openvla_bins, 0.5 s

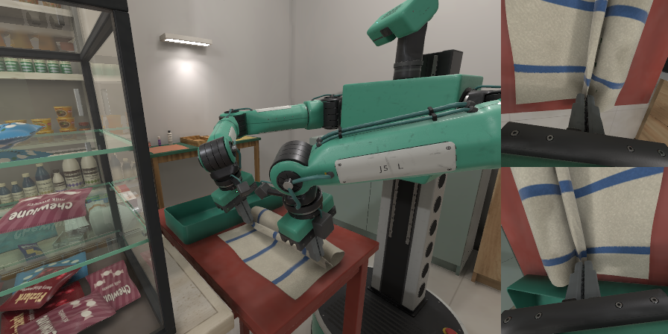R -8 141 661, 34 82 46, -71 54 -44, 2. L 135 175 486, 30 84 46, 72 -51 46, 3. Camera 347, -3 -96 -26

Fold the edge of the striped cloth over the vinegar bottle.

145 136 143 132 130 122 41 142 137 142 136 131 117 43
